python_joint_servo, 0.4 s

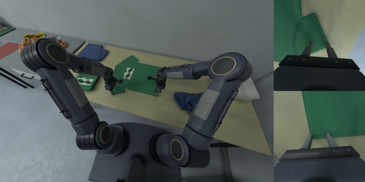R joints -4 47 14 100 -42 47 -35, 467 -101 27, 0 0 -100, 99 -15 0, 49. L joints 9 33 1 110 -34 38 -80, 429 265 26, 0 0 -100, -99 15 0, 49. Torso joints 447. Base. Head 8 58. Camera 42 10 687, 52 7 -85, 14 -99 0
right.servo_j([-0.065, 0.813, 0.238, 1.751, -0.735, 0.827, -0.613])
right.gripper.move(0.049)
left.servo_j([0.160, 0.577, 0.010, 1.925, -0.586, 0.666, -1.401])
left.gripper.move(0.049)
torso.move(0.447)
base.move(0.000, 0.000, 0.000)
head.move(0.141, 1.011)

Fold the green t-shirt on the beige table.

right.servo_j([-0.064, 0.820, 0.232, 1.753, -0.741, 0.815, -0.610])
left.servo_j([0.164, 0.587, 0.009, 1.922, -0.590, 0.658, -1.406])
